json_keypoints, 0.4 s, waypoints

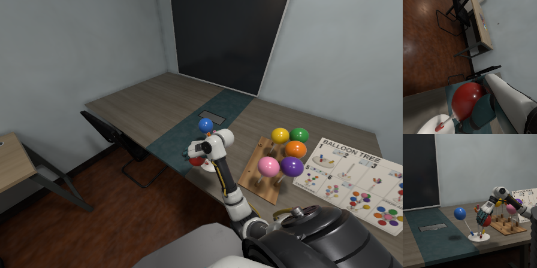R 453 -189 192, 33 -16 -93, 37 93 -2, 96, tips 15 -8 123, 21 104 125, 4 103 125, -12 101 122, -28 98 106. Base. Camera 73 -38 751, 66 -30 -69, -42 -91 0
{"arm": {"points": [413.4, -170.8, 303.5, 431.3, -243.3, 193.1, 474.7, -135.7, 190.5], "thumb": [14.8, -7.8, 123.5], "index": [21.1, 103.8, 124.8], "middle": [3.8, 102.7, 125.1], "ring": [-12.3, 100.8, 121.9], "little": [-27.7, 97.9, 105.7]}, "base": [0.0, 0.0, 0.000]}

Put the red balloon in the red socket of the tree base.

{"arm": {"points": [412.2, -170.6, 308.4, 430.1, -243.1, 198.0, 473.4, -135.5, 195.3], "thumb": [14.7, -13.0, 123.4], "index": [21.2, 106.3, 124.4], "middle": [3.8, 106.1, 125.5], "ring": [-12.3, 106.7, 121.8], "little": [-27.9, 104.4, 101.9]}, "base": [0.1, 0.0, 0.000]}
